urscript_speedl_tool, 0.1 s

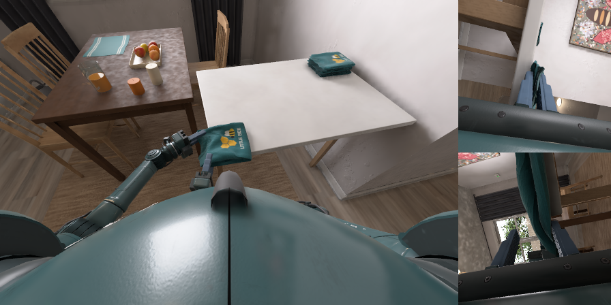R -68 484 306, 12 0 99, 1 100 0, 52. L -110 499 453, 79 1 62, 1 -100 0, 8. Base. Head 0 54. Camera 1286, 0 81 58, 100 0 0

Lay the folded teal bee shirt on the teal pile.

speedl(in_tool([-0.007, -0.005, -0.001, 0.00, 0.00, 0.00]), a=5) # right
rq_move(134) # right
speedl(in_tool([0.000, 0.000, 0.000, 0.00, 0.00, 0.00]), a=5) # left
rq_move(241) # left
set_base([0.000, 0.000, 0.00])
set_head([0.00, 0.00])
